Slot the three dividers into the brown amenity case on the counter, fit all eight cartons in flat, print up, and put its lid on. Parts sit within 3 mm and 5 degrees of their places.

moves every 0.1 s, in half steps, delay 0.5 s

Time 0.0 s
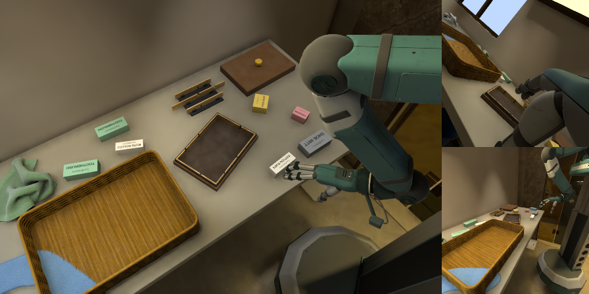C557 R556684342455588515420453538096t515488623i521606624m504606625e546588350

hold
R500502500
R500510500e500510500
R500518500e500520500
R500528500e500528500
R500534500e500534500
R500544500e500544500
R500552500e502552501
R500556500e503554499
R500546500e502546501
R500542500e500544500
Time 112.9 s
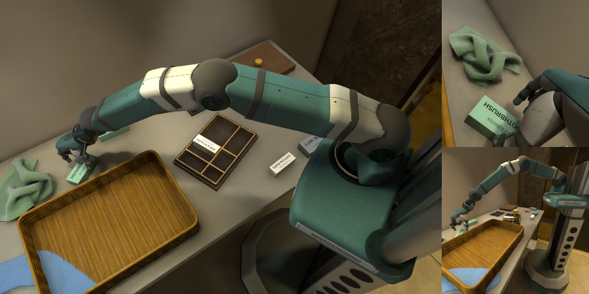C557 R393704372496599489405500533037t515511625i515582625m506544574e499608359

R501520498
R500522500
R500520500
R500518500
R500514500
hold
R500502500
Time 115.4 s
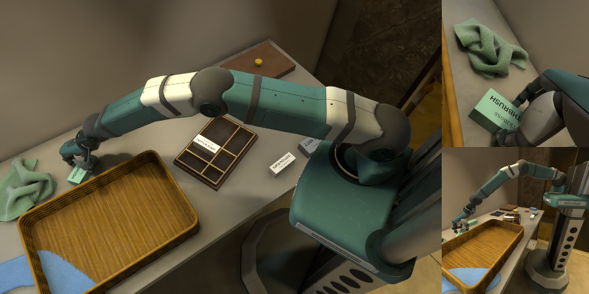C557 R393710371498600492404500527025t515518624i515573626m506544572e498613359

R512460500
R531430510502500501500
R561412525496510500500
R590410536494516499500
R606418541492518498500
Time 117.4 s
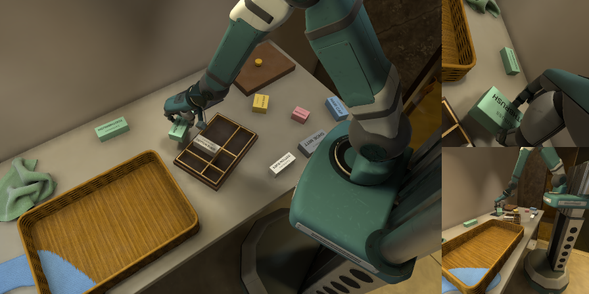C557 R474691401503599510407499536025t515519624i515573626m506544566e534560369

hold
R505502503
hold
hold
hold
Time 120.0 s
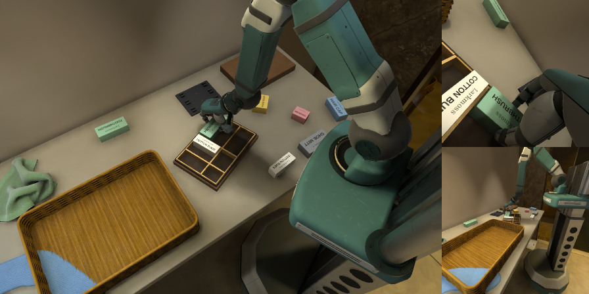C557 R495707411504600505418500557025t516518625i515573625m506544566e533568384

Rm500500506
hold
Rt500501500i500499500
Rm500500501
hold
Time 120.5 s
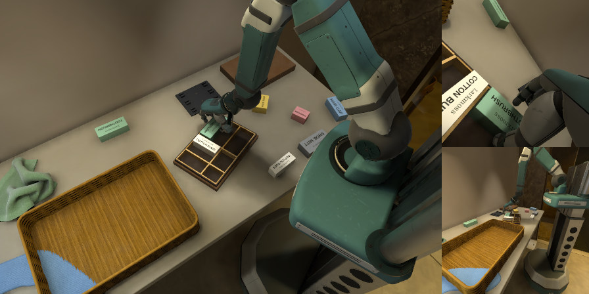C557 R495707411504600505418500557035t515512625i515581626m506543569e533568384

hold
R496476500t500498500i500502500
R484456500499502502500
R449460501495506509500
R411480503489510515500
R388496504486512517500
R382500502485514519500
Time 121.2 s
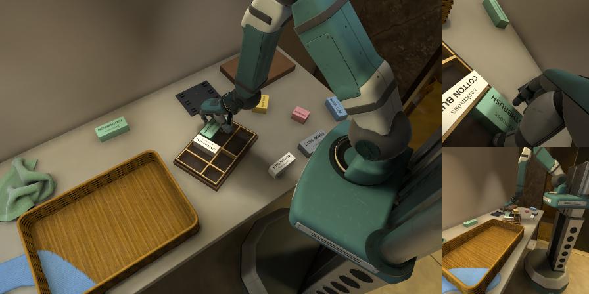C557 R495707411504600505418500557034t515513625i515580626m506543574e533568384

R383502501487516520500
R383504501486516522500
R383506501484516521500
R382506502482516520500
R382504502482516520500
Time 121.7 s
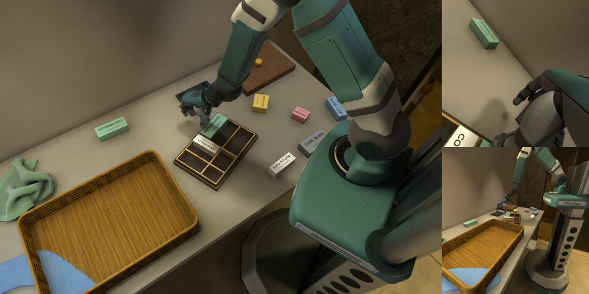C557 R476701411494600497423497563036t515511625i515582626m506543574e532566379

R383506501482518520500
R386506503482518520500
R391506503483516518500
R404504504484514516500
R421506502487512515500
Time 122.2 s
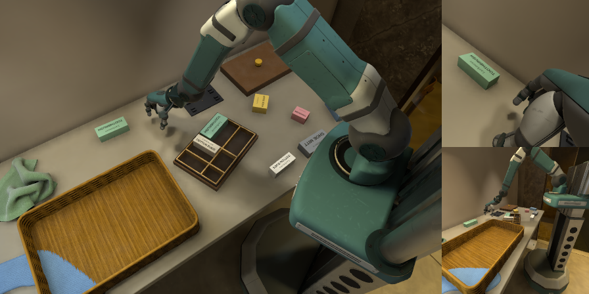C557 R445702411476596485433495575036t515511625i515582626m506543574e520577378

R443508503490510510500
R462508502493506508500
R481506501
hold
hold
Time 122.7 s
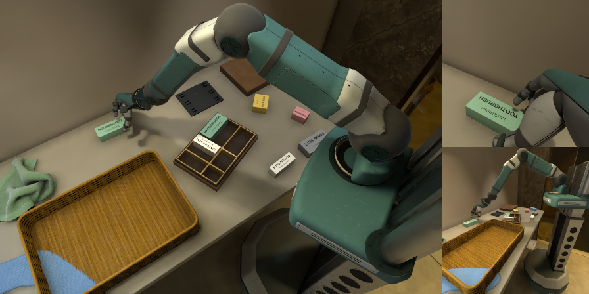C557 R416703411460588475445499584036t515511625i515582626m506543574e510592377

hold
hold
R502508501
R502516501
R500522500
R500522500
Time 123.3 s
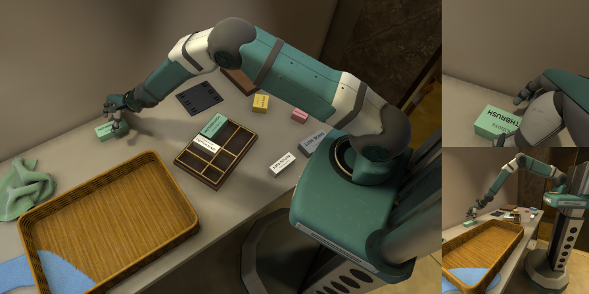C557 R409704411455585473448500586036t515511625i515582626m506543574e507599377

R500520500
R500514500
R500510500
hold
hold
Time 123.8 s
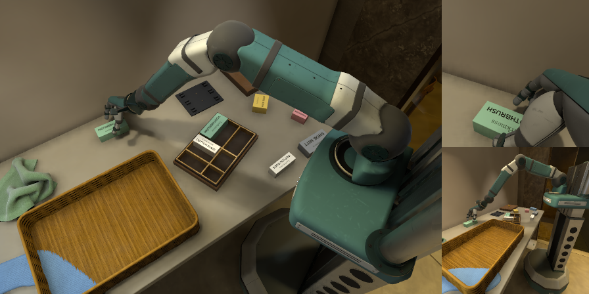C557 R409707411455585473448500586036t515511625i515582626m506543574e507601377

R502500501
hold
hold
Rt500505500i500494500
Rt500501500i500498500
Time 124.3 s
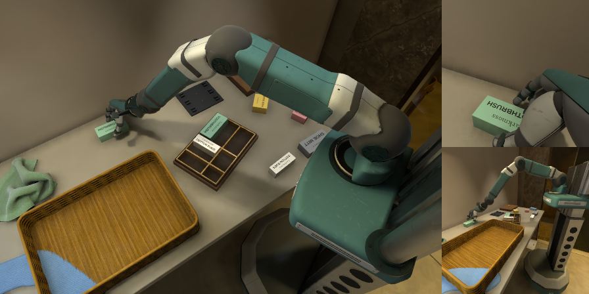C557 R409710411455585473448500586036t515511625i515582626m506543574e506604378

Rt500506499i500495499m500500498
Rt500504500i500494500m500500501
Ri500495500m500500501
Rt500504500i500496500m500500501
Rt500504500i500499500
Rt500503499i500496499m500500499
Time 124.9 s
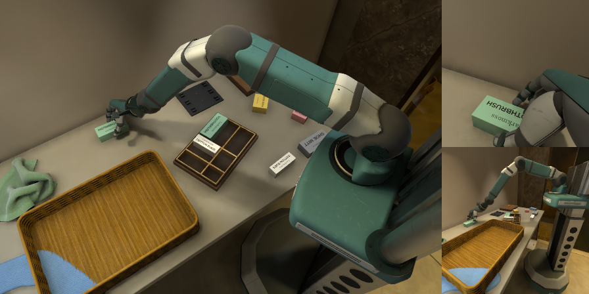C557 R409710411455585473448500586032t515514625i515579626m506543574e506603378

R498500499501500498500t500504499i500494499m500500497
R496498500507488488500
R494496499515476477500t500505499i501494499m500500497
R494496499521466471500m500500497
R495498497525462473500m500500497
R495498497526456473500
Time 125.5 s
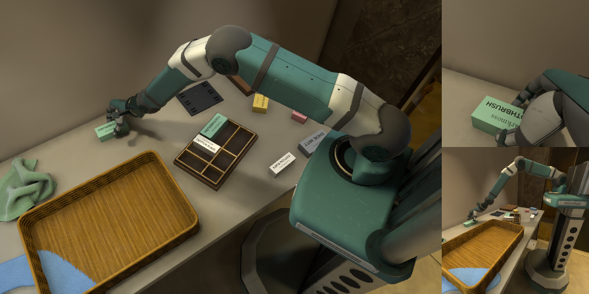C557 R409710411455585473448500586026t515518624i515574625m506543574e506603378

R495498497530452475500m500500497
R496498495532450476500
R495498493532448479500
R495498493535446483500
R497500494536446488500
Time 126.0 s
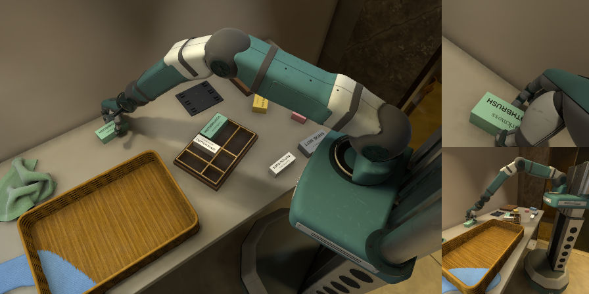C557 R409710411480596480428499570025t515518624i515573625m506543569e505605377

R499500493534452492500
R501498494531458494500
R505478498520476497500
R517458507505494498500
R546448524495512502500
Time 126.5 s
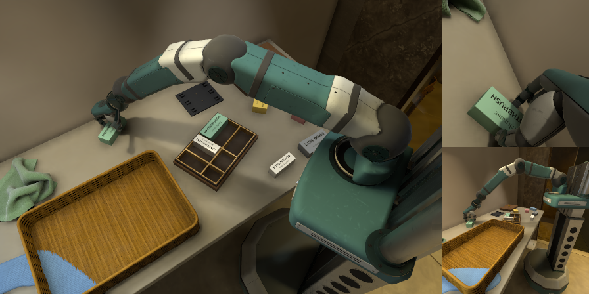C557 R408710411502600506405500530025t515518624i515573625m506543567e504607376

R576448540490522501500
R593450550489528503500
R599450553489530503500
R602452555487532502500
R602452555487532502500
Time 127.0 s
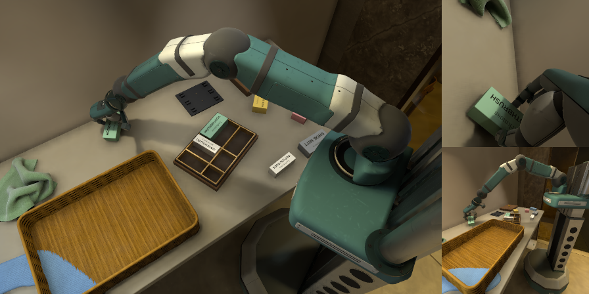C557 R411705412502597524400500507025t515518624i515573625m506543567e505602374

R593456550489530503500
R581462543491526504500
R564472533492520502500
R547480526495516502500
R525490516
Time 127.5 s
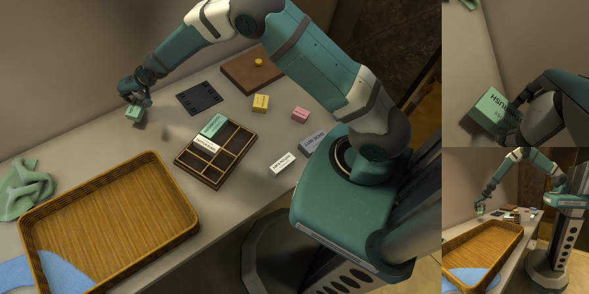C557 R435692424503599513405499533025t515518624i515573625m506543567e517582379

R509496508
hold
hold
Rt501506500m500501500
B499500501
